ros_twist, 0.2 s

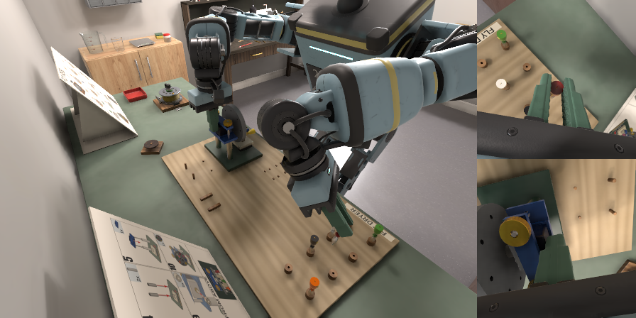R 587 -37 135, 0 0 -100, 100 1 0, 0. L 579 409 166, -27 55 -79, 82 56 11, 14. Base. Camera 856 522 522, -41 -65 -64, -83 55 -3

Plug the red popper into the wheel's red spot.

right_twist: {linear: {x: 0.000, y: 0.000, z: 0.000}, angular: {x: 0.00, y: 0.00, z: 0.00}}
right_gripper: {position: 0.000}
left_twist: {linear: {x: -0.056, y: -0.179, z: 0.109}, angular: {x: -0.22, y: -0.68, z: 0.29}}
left_gripper: {position: 0.000}
cmd_vel: {linear: {x: 0.000, y: 0.000}, angular: {z: 0.00}}
